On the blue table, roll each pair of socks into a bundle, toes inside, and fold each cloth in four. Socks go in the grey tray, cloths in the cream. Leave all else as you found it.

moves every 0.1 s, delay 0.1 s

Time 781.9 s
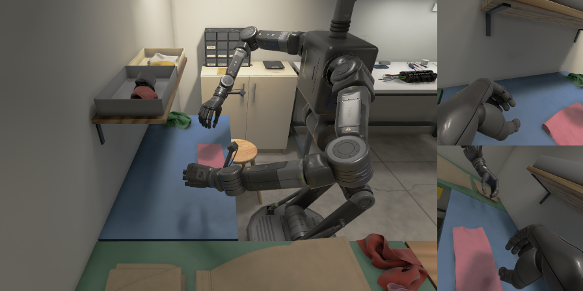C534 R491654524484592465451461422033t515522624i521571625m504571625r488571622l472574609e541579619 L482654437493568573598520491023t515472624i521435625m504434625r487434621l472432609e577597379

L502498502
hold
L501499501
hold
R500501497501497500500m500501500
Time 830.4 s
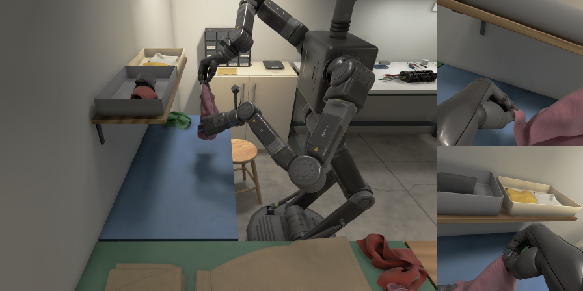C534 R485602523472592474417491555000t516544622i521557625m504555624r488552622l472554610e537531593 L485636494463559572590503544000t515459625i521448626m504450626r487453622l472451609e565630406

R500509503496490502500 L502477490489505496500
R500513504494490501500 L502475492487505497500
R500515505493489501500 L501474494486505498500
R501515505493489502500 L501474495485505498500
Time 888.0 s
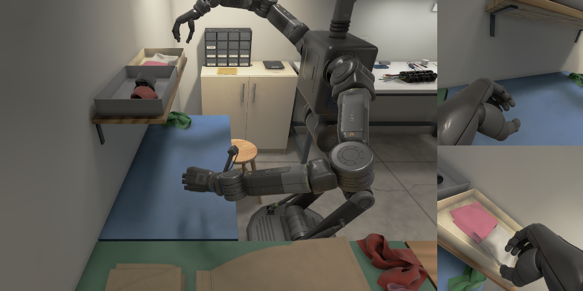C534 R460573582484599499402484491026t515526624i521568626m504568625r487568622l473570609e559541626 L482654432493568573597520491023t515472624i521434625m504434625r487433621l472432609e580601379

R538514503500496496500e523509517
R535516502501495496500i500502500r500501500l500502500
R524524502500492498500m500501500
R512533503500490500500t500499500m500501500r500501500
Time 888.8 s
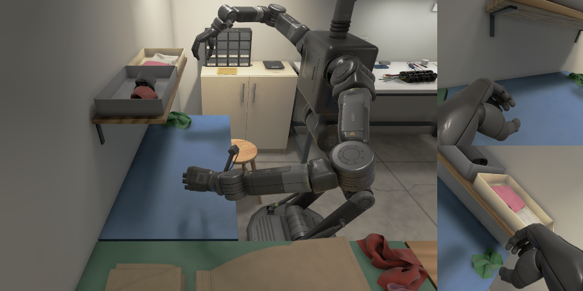C534 R480595584489599496405488470033t514523624i521571626m504571625r487571622l472573609e573555639 L482653433493568573597520491023t515472624i521434625m504434625r487433621l472432609e580601379

R506537503499490501500m500501500l500501500
R505537503500490501500t501499500i500501500m500501500r500501500l500501500
R505537503500489501500i500501500l500501500
R504536503499489502500t500498500i500501500m500501500
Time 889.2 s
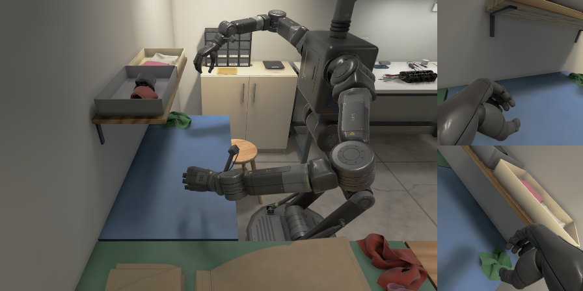C534 R482611585488599494411487456035t515522624i521572626m504572625r487573622l472575609e575561641 L482653433493568573597520491023t515472624i521434625m504434625r487433621l472432609e580601379

R500536502499489502500t500499500i500501500l500501500
R496534501499489501500t500499500i500501500m500501500r500501500l500501500e490505497
R493533500499489501500t500499500m500501500
R493534500500489501500i500501500m500501500r500502500l500501500
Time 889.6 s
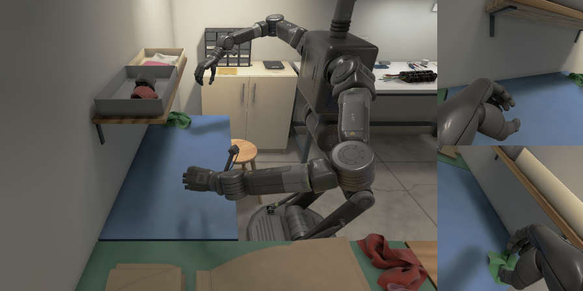C534 R482627586488599490420484442038t515520624i521573626m504573625r487574622l472576609e573566641 L482653433493568573597520491023t515472624i521434625m504434625r487433621l472432609e580601379

R493534500500488501500t500499500m500501500l500501500
R493533500499488501500t500499500i500501500m500501500l500501500
R494533500499488501500t500499500l500501500
R493532500500489501500
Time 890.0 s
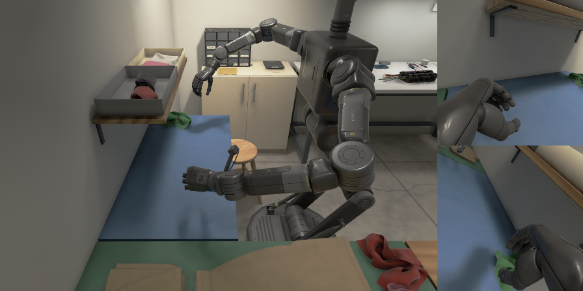C534 R479642586489599487432483429040t515519624i521574626m504574625r487575622l472577609e566573638 L482653433493568573597520491023t515472624i521434625m504434625r487433621l472432609e580601379

R485528499500490501500
R476523497501492500500
R472520496502493500500e467515476
R471519496502493500500e468519473
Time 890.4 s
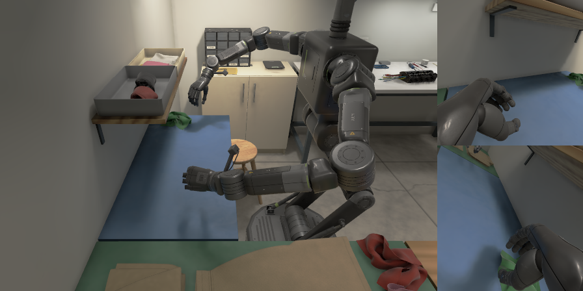C534 R472655585491599486443483420041t515519624i521575626m504575625r487576622l472577609e557582633 L482653433493568573597520491023t515472624i521434625m504434625r487433621l472432609e580601379

R471520496501494500500e471524470
R475519497501495499500e473526468
R485510498501497500500
R496503500
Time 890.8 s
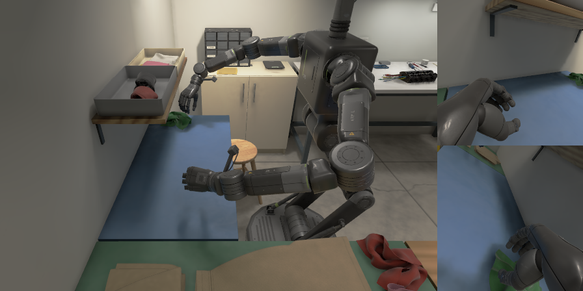C534 R460664583493599486451485414041t515519624i521575626m504575625r487576622l472577609e543592619 L482654433493568573597520491023t515472624i521434625m504434625r487433621l472432609e580601379

hold
hold
R501499501500500500500
hold
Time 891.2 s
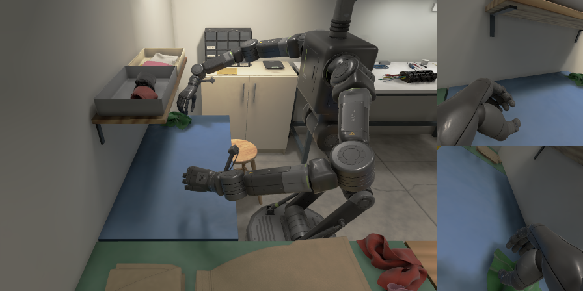C534 R459665583493599487451485414041t515519624i521575626m504575625r487576622l472577609e542593618 L482653433493568573597520491023t515472624i521434625m504434625r487433621l472432609e580601379

R500504501501500500500t500501500i500499500m500499500r501499500l500499500
R499513502502500499500
R499520503503500499500t500502500i500498500r500498500l500498500
R499522503503500498500t501507499i500496499m500499500
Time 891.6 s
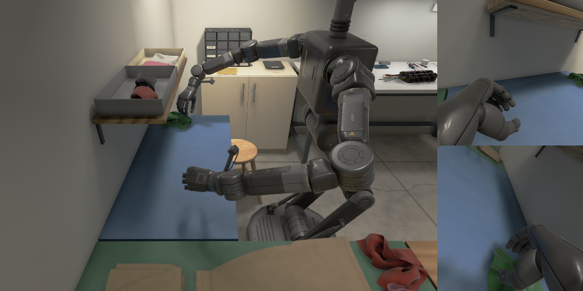C534 R458667584494599488451487414040t515519624i521574626m504574625r488575622l472577609e541594616 L482653432493568573597520491023t515472624i521434625m504434625r487433621l472432609e580601379

R499520503t500501500i500499500
R500517501
R501515501
R501514501
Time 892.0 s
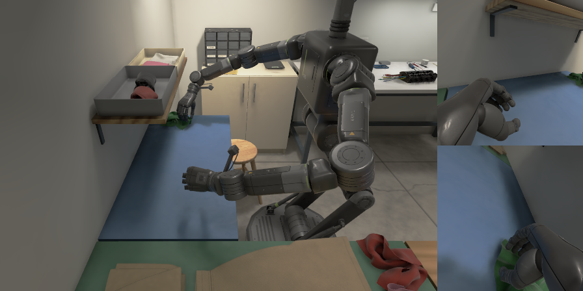C534 R457677585496599491451490413035t515522624i521572625m504573625r487574622l472576609e539600610 L482654432493568573597520491023t515472624i521434625m504434625r487433621l472432609e580601379

R501511501
R501505501
hold
hold
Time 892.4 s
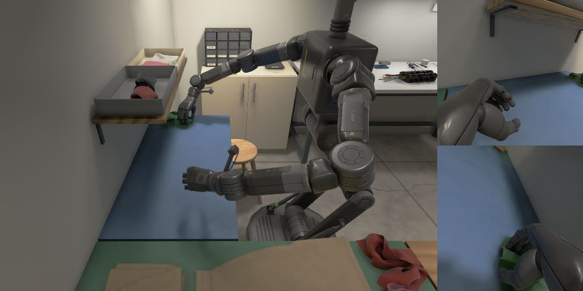C534 R457681585495599491451490413037t515521624i521573626m504573625r487574622l472575609e538603607 L482654432493568573597520491023t515472624i521434625m504434625r487433621l472432609e580601379

Rt500501500i500498500r500496500l500496500
Rt500506499i500496499m500499500r500494500l500494500
Rt500501500i500498500m500499500r500497500l500497500
Rt500505499i500497499m500498499r500496500l500496500
Rt500499500i500499500m500498500r500501500l500501500
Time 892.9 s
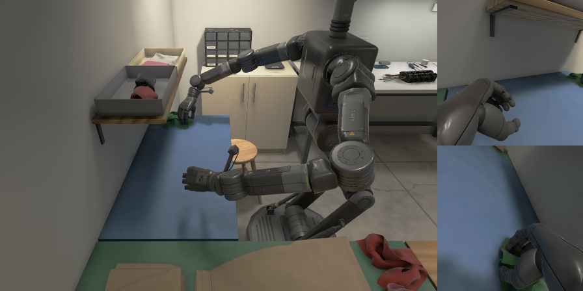C534 R458681585495599491451490413032t515524624i521570625m504573625r487569622l472571609e538603607 L482654432493568573597520491023t515472624i521434625m504434625r487433621l472432609e580601379

Rt500500501m500500501r500498500l500498500
Rt500504500i500497500m500499500r500498500l500498500
Rt500499500i500501500m500501500r500500499l500501500
Rt500504499i500498500m500497499r500497500l500497500
Rt500500501m500498500r500501500l501500500
Rt500500501i500501500m500501500r500498500l500498500
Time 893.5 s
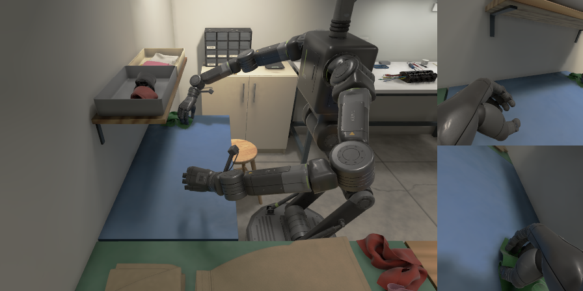C534 R457681585495599491451490413027t515526624i521568625m504570625r487566622l472569609e538603607 L482654432493568573597520491023t515472624i521434625m504434625r487433621l472432609e580601379

Rt500506499i500498500m500499500r500498500l500498500
Rt501512497i500494499m500497500r500497500l500497500
Rt501512497
Rt501510497i500494498m500496499r500498500
Ri500496499m500497499r500498500l500498500
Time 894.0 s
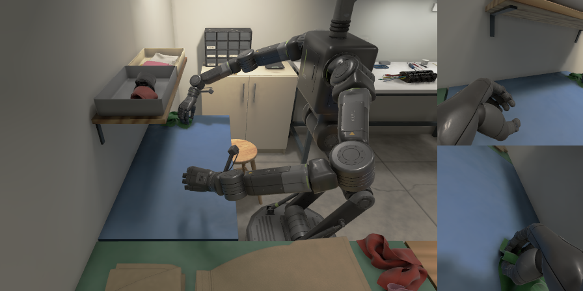C534 R457681585495599491451490413014t516536622i521562624m504568625r487564622l472566609e538603607 L482654432493568573597520491023t515472624i521434625m504434625r487433621l472432609e580601379

Rt500504499m500497499r500497500l500498500
Ri500498500l500498500
Rt500502500m500498500
Rt500502500i499498500m500498500r500499500l500498500
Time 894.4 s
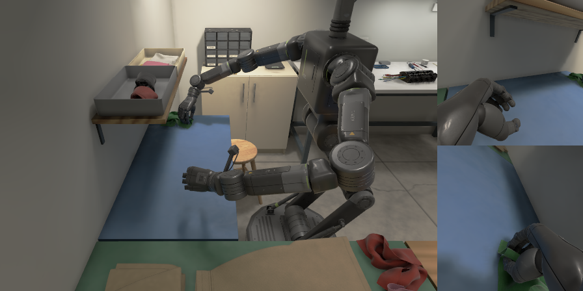C534 R457681585495599491451490413005t516542621i521559623m504565624r487562622l472564609e538603607 L482654432493568573597520491023t515472624i521434625m504434625r487433621l472432609e580601379

Rr500498500
Rt500503499i500497499m500498500l500498500
Rr500498500l500498500
Ri500497499
Rt500503499m500499500
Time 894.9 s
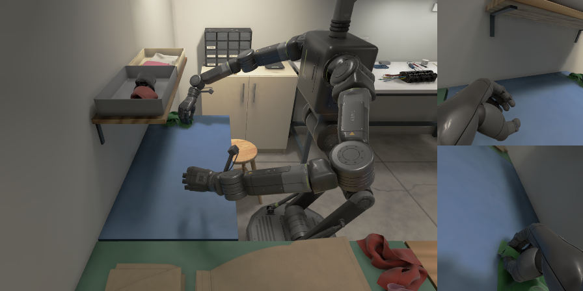C534 R457681585495599491451490413002t516543621i521558624m504562624r487559622l472561609e538603607 L482654432493568573597520491023t515472624i521434625m504434625r487433621l472432609e580601379

hold
Ri500496499r500499500
Rt500504499m500499500l500499500
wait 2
R502495499500501500500m500499500r500499500
R505488497500503500500i500495499
R508482496500504501500l500499500
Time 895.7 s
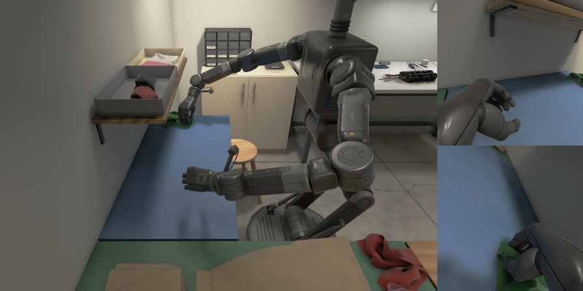C534 R458680584495600491450490414001t516543621i521558624m504561624r487557622l472559609e538603608 L482654432493568573597520491023t515472624i521434625m504434625r487433621l472432609e580601379

R509480495499504501500t500505499m500499500
R509481495499504501500m500498500r500499500
R508481495499504501500t500506498
R507485495499503500500t500506498i499494499r500498500l500499500
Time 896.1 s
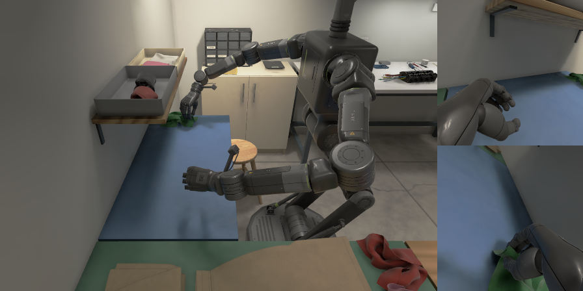C534 R461672582493599491445489417001t516543622i521558624m504560625r487556622l472558609e544596618 L482653433493568573597520491023t515472624i521434625m504434625r487433621l472432609e580601379

R503492497499502500500i499494498m500498499l500498500
R502498500t500507498
Ri500493498m500498499
hold
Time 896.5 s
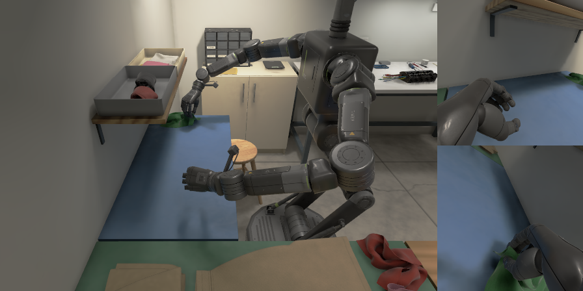C534 R462670581493599490443488419001t516543622i521557625m504559624r487555622l472556609e546594621 L482654432493568573597520491023t515472624i521434625m504434625r487433621l472432609e580601379

Rr500499500
Rt500508497m500497500l500499500
R501499500
R506493493500503500500r500499500
R515485484500508500500i499492498
R520480478500511501500t500509497r500499500l500499500
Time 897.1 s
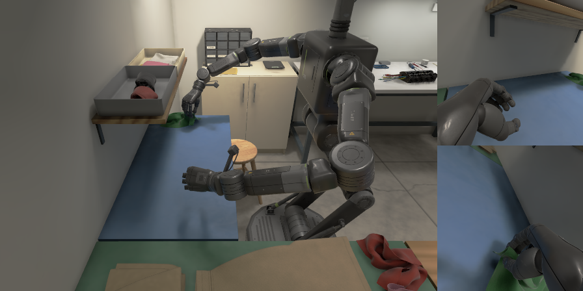C534 R464668579493599490440488421000t516542623i521557625m504558625r487553622l472555609e547593622 L482654433493568573597520491023t515472624i521434625m504434625r487433621l472432609e580601379

R522479476499511501500
R520481478499509501500i500492497m500497499r500499500
R517484480499508500500t501510496l501499500e495462499
R514487483499508500500r500499500e488455491 Le500500500
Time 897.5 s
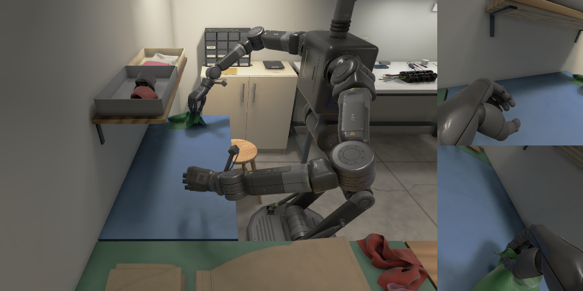C534 R472660570490599491429487431000t516542623i521557626m504557625r487553622l472554609e551580628 L482653432493568573597520491023t515472624i521434625m504434625r487433621l472432609e580601379

R512486486499507499500e489461489
R510487488499506498500e496477494
R507487489499505499500
R505487490499505499500
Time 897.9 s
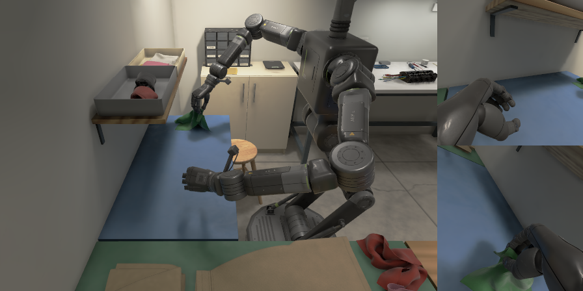C534 R476655563490599491423486438000t516542623i521557626m504557625r487552622l473554609e547565625 L482654432493568573597520491023t515472624i521434625m504434625r487433621l472432609e580601379

R505484489499506499500
R507478483500508499500
R508472478499511499500
R508468475499512499500
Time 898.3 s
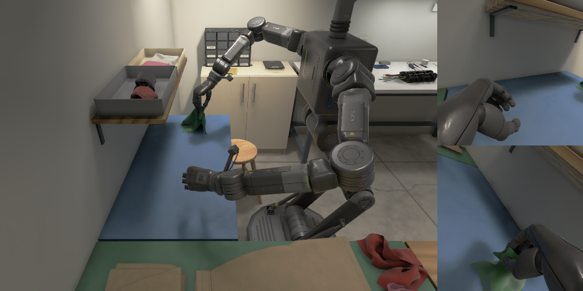C534 R479648558490599491418487444000t516542623i521557626m504557625r487552622l473554609e550568628 L482653433493568573597520491023t515472624i521434625m504434625r487433621l472432609e580602379

R509469475499512499500
R510469475499511499500
R509469475499511498500e488487488
R506470477498510498500e487485486
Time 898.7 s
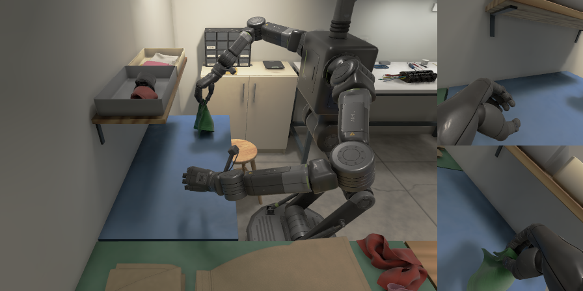C534 R483633546490599491408488462000t516542623i521557626m504557625r487552622l473554609e548567626 L482653432493568573597520491023t515472624i521434625m504434625r487433621l472432609e580602379

R503471478498508499500e487486485
R502472480499507499500e488485485
R502472480499508499500e488484484
R502472480499508499500e488484482
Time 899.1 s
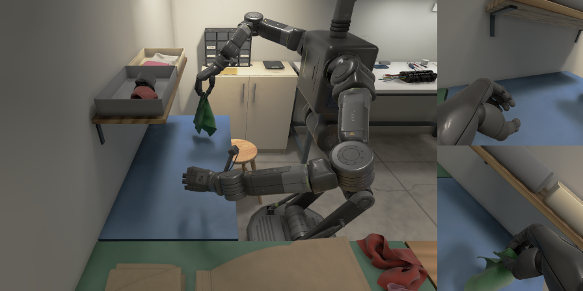C534 R483623537491599490404489473000t516542623i521557626m504557625r487552622l473554609e543561620 L482654432493568573597520491023t515472624i521434625m504434625r487433621l472432609e580601379

R502471480499508500500e489483482
R503471480499508499500
R503471480499507499500
R502472481499507499500
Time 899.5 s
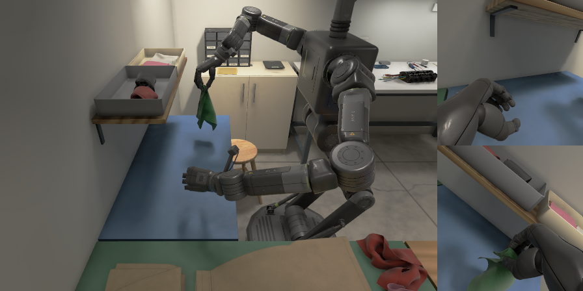C534 R484609527491599490401490486000t516542623i521556625m504557625r487552622l473554609e538554612 L482654432493568573597520491023t515472624i521434625m504434625r487433621l472432609e580601379

R502474483499507500500
R502484490499504500500
hold
R501499502
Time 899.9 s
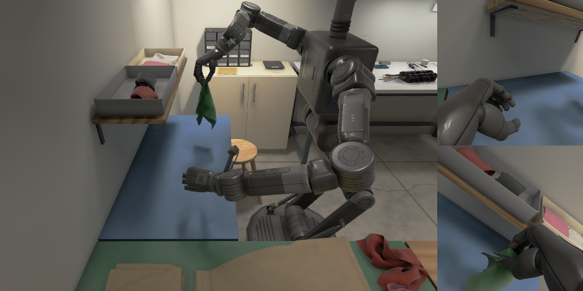C534 R485601521491599490401490494000t516542623i521556625m504557625r487552622l473554609e535548605 L482654432493568573597520491023t515472624i521434625m504434625r487433621l472432609e580601379

hold
hold
hold
hold
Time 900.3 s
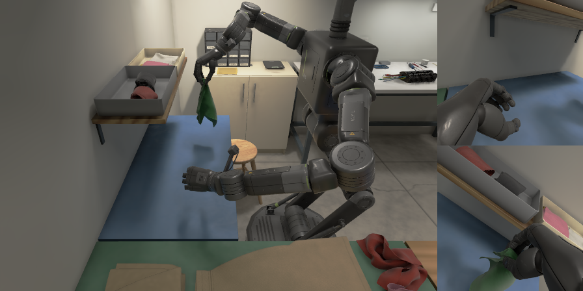C534 R485601521491599489401490494000t516542623i521556625m504557625r487552622l473554609e535548605 L482653432493568573597520491023t515472624i521434625m504434625r487433621l472432609e580601379

hold
hold
hold
hold
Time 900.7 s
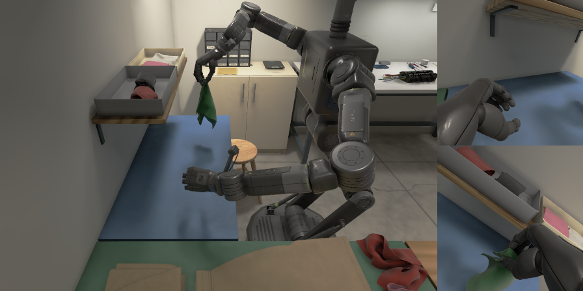C534 R485601521491599489401490494000t516542623i521556625m504557625r487552622l473554609e535548605 L482654432493568573597520491023t515472624i521434625m504434625r487433621l472432609e580601379

hold
hold
hold
hold
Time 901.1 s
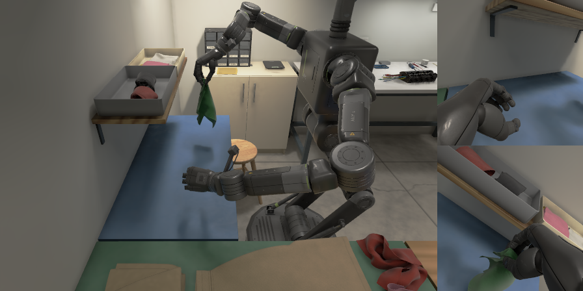C534 R485601521491599489401490494000t516542623i521556625m504557625r487552622l473554609e535548605 L482654432493568573597520491023t515472624i521434625m504434625r487433621l472432609e580601379

hold
hold
hold
hold
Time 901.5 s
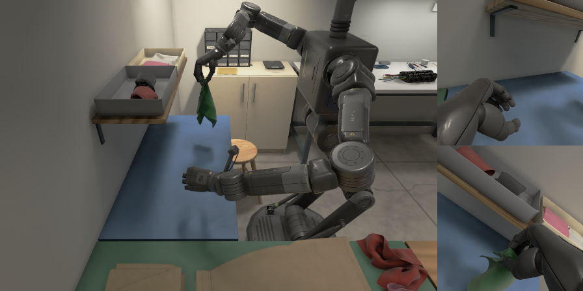C534 R485601521491599489401490494000t516542623i521556625m504557625r487552622l473554609e535548605 L482654432493568573597520491023t515472624i521434625m504434625r487433621l472432609e580601379

hold
hold
hold
hold
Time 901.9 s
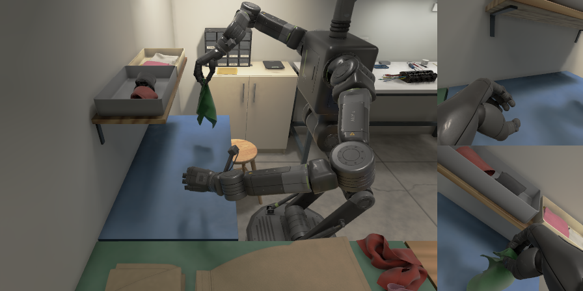C534 R485601521491599489401490494000t516542623i521556625m504557625r487552622l473554609e535548605 L482654432493568573597520491023t515472624i521434625m504434625r487433621l472432609e580601379

hold
hold
hold
hold
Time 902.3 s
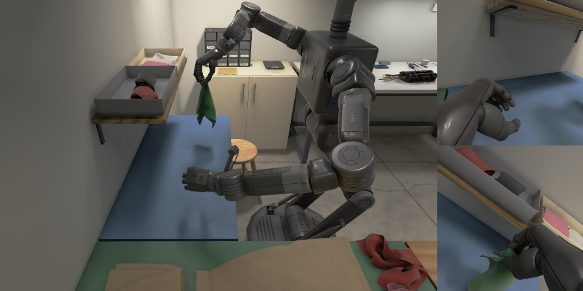C534 R485601521491599489401490494000t516542623i521556625m504557625r487552622l473554609e535548605 L482654432493568573597520491023t515472624i521434625m504434625r487433621l472432609e580601379

hold
hold
hold
hold
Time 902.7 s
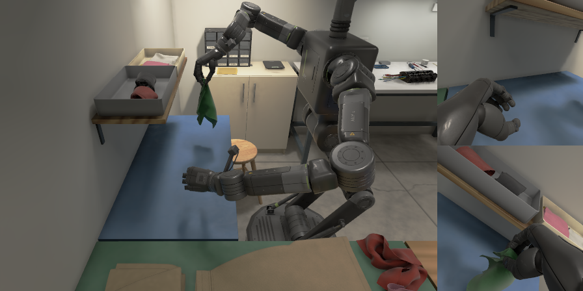C534 R485601521491599489401490494000t516542623i521556625m504557625r487552622l473554609e535548605 L482654432493568573597520491023t515472624i521434625m504434625r487433621l472432609e580601379

hold
hold
hold
hold
